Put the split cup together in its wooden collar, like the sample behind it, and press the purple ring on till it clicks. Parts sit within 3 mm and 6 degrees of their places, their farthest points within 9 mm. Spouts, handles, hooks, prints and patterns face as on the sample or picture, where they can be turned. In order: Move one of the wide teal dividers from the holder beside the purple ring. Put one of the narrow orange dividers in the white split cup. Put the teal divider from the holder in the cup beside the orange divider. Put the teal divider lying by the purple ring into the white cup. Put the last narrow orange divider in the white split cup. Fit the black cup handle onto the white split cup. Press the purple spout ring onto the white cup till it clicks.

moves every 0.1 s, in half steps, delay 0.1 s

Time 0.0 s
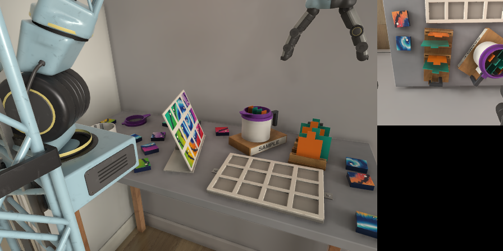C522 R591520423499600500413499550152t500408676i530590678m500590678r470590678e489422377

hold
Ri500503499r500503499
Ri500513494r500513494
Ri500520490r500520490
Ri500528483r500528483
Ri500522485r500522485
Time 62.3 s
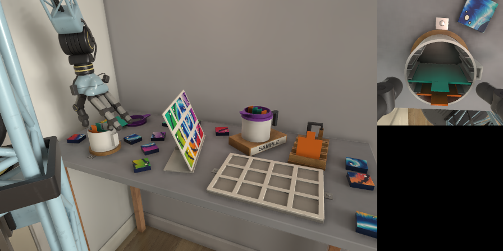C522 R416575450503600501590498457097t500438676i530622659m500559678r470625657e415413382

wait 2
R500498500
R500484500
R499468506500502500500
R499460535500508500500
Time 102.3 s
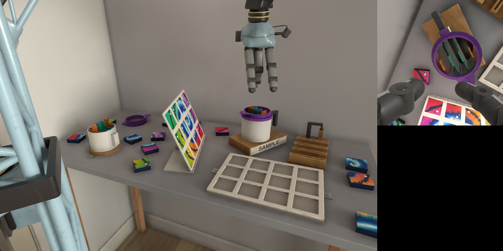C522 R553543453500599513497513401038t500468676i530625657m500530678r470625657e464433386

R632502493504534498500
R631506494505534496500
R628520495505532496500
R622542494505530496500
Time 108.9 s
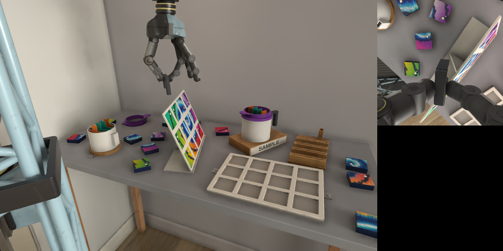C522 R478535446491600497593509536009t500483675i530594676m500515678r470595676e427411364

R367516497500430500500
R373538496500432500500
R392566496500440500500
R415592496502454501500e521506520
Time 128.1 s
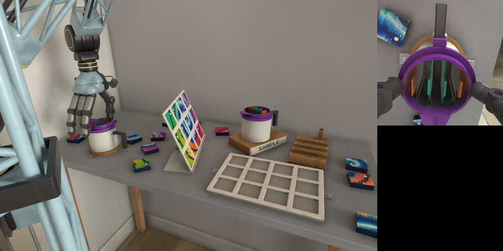C522 R417573452499600499461499408084t500441676i530595676m500548677r470595676e478441377

R494502501499500497500
R496504502
R496504502
R500504500
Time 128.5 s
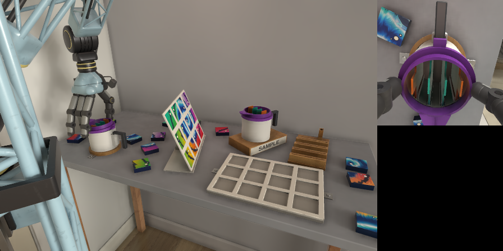C522 R417574453500600499461499408084t500441676i530595676m500548677r470595676e477440378

R503504499
R504506498502498501500
R504506498502498504500
R500500500500500500500
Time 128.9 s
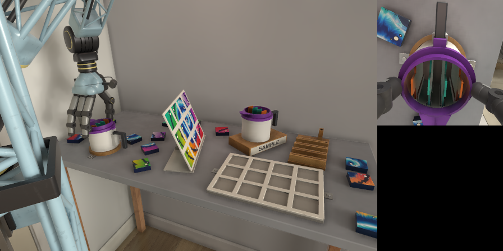C522 R417574452500600499462499408084t500441676i530595676m500548677r470595676e477440378

R499500502499502497500
hold
hold
hold
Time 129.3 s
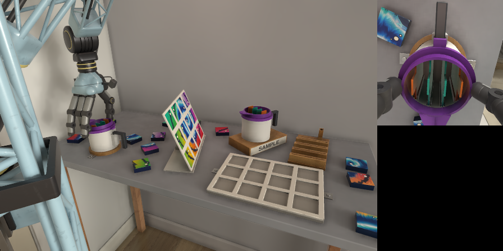C522 R417574453500600499461499408084t500441676i530595676m500548677r470595676e477440379

hold
hold
R501500503494500501500
R500498504491498504500
R500500504491498504500
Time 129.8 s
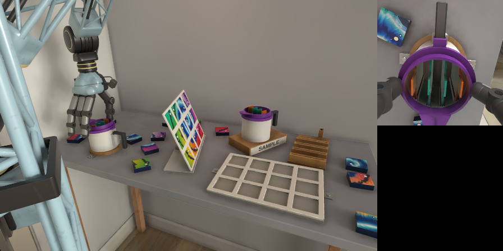C522 R417574453500600498461498408084t500441676i530595676m500548677r470595676e477441379

R502500501493500503500
R501502498
R502502497
R503502495
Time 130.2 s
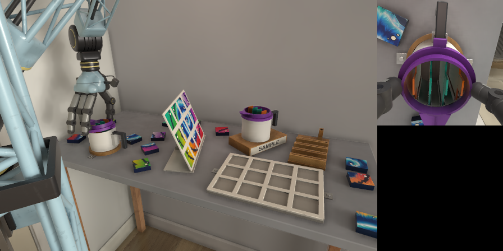C522 R417574453498600493462493408084t500441676i530595676m500548677r470595676e479443381

R501502494
R501504494503500502500
R500506496505500503500
R500508496507500504500
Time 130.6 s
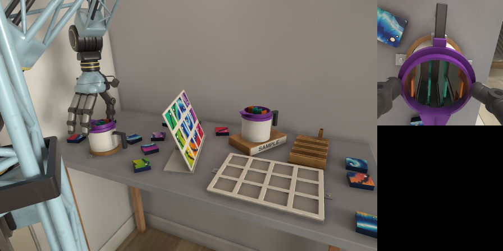C522 R417574452497600494462493408084t500441676i530595676m500548677r470595676e480443380

R499508497507500504500
R500510496507500504500
R499510497507500504500
R501512498
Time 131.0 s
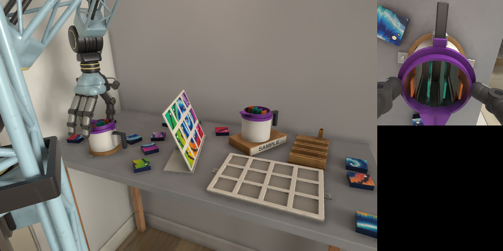C522 R418574452495600500462498407084t500441676i530595676m500548677r470595676e481442376

R500510500
hold
hold
hold
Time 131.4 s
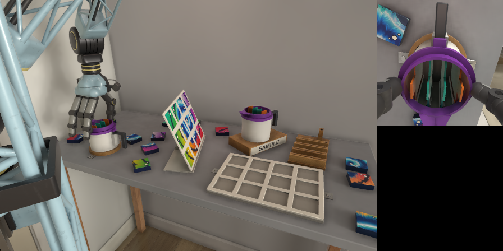C522 R418575452494600501462499407084t500441676i530595676m500548677r470595676e481443375

hold
R497512501
R497516501
R498520499
R497522501
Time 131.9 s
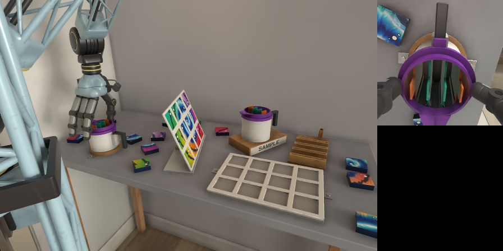C522 R418575452494600501462499407084t500441676i530595676m500548677r470595676e481443375

R497526501
R497528501
R498530499
R499500502
R497500501
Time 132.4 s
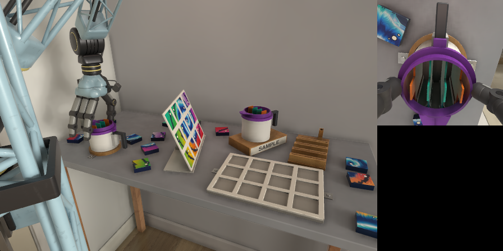C522 R418576452494600501462499407084t500441675i530595676m500549676r470595676e481443375

hold
hold
hold
hold
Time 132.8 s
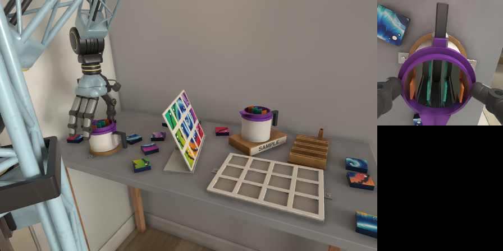C522 R418575452494600501462499408084t500441676i530595676m500548677r470595676e481443375

R500500500
hold
hold
hold
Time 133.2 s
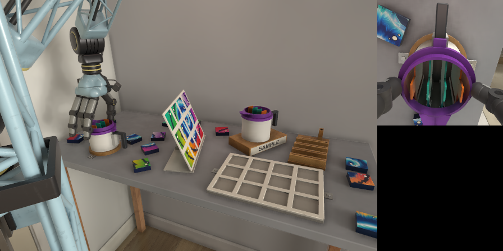C522 R418575452494600501462499408084t500441676i530595676m500548677r470595676e481443375

Rt500514500m500480498r500499501
Rt500505500m500493500r500499500
Rt500499500m500501500r500500499
Rr500501500
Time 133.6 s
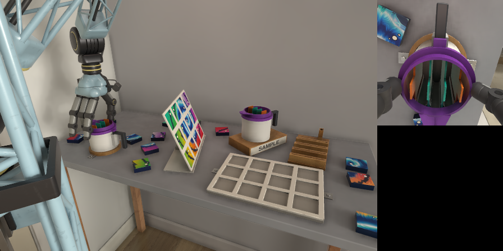C522 R418575452494600501462499407085t500440676i530595676m500549677r470594676e481443375

Rt500499500m500501500r500501500
Rt500499500
Rt500497501m500503500
Rt500490501i500510495m500508500r500509495
Rt500485500i500519490m500512500r500517491
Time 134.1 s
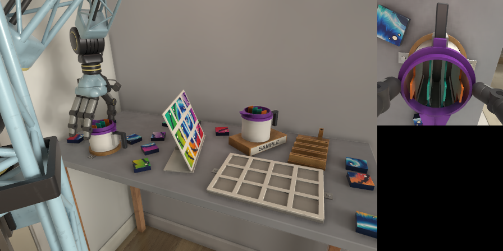C522 R418575452494600501462499407091t500438676i530595676m500552677r470596676e481443375

Rt500484499i500520488m500512500r500517490
R500498500t500492499i500515490m500509500r500515490
R498492499t500498500r500513490
R497480498499500497500t500502500i500507494
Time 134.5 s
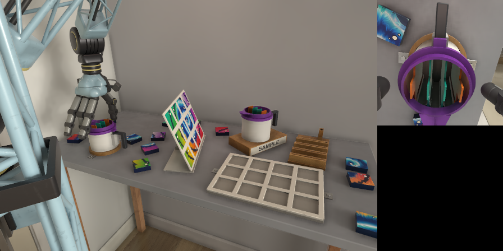C522 R418575452494600501462499407119t500423676i530615665m500565678r470615664e481443375

R497456498499500494500t500503500r500507495
R497434501499500494500t500503500i500505496r500504497
R500422500499500494500t500503500i500508493
R500426500499500494500t500503500
